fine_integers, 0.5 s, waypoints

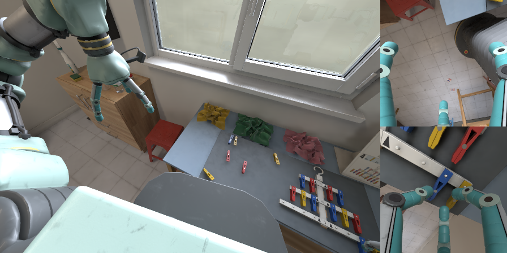R 230 -622 51, -1 0 -100, -19 -98 0, 33, tips 0 -27 147, 19 12 145, -19 12 145. L 339 298 420, 0 0 -100, 0 -100 0, 142, tips 0 82 147, 71 -41 147, -71 -41 147. Base. Camera 97 20 675, 62 18 -76, 28 -96 0
23040,-62228,5084,-31242,2990,213,3252,0,-2731,14716,1891,1240,14507,-1927,1230,14535,33859,29818,41954,31413,-1,-9,14210,0,8201,14657,7109,-4105,14652,-7109,-4104,14653,0,0,0

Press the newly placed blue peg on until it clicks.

24647,-63989,3446,-32992,3175,367,3954,0,-2817,14713,2369,1403,14637,-2387,1375,14657,33927,29841,41922,31404,1,1,14210,0,8201,14656,7110,-4105,14652,-7109,-4104,14653,-7,-10,0
